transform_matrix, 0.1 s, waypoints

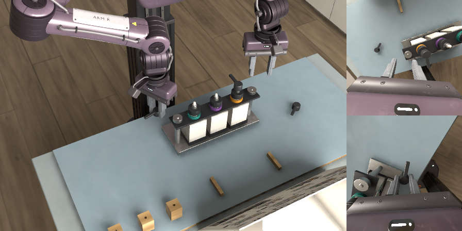R 351 -185 949, 1 0 -100, -87 -48 0, 23. L 439 97 1060, 1 0 -100, -41 -91 -1, 39. Base. Camera 1178 -545 1933, -60 30 -74, 45 89 -1
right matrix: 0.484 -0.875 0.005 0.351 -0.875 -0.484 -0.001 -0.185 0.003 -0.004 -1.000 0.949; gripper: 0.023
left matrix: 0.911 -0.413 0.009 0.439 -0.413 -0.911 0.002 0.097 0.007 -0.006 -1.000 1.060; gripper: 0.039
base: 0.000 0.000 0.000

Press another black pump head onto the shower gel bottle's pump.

right matrix: 0.322 -0.947 0.006 0.363 -0.947 -0.322 0.000 -0.178 0.002 -0.006 -1.000 0.967; gripper: 0.012
left matrix: 0.920 -0.392 0.008 0.444 -0.392 -0.920 0.005 0.118 0.005 -0.007 -1.000 1.043
